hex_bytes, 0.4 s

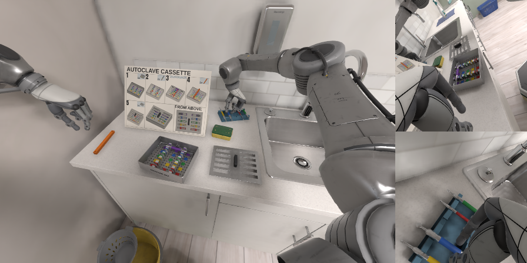R 177 445 685, -30 95 -5, 94 31 15, 6, tips 16 34 135, 17 67 136, 7 47 80, -11 43 71. L -396 317 390, 0 100 0, -100 0 -7, 7, tips 16 -34 134, 17 -67 135, 7 -47 80, -11 -43 71. Base. Head -18 41. Camera 491, 0 66 76, 100 0 0

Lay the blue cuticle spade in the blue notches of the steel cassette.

80982E884800800800F10800800800800800800800800800800800800800800800800800800EF7800800800800800800800800800800800800800800800800800
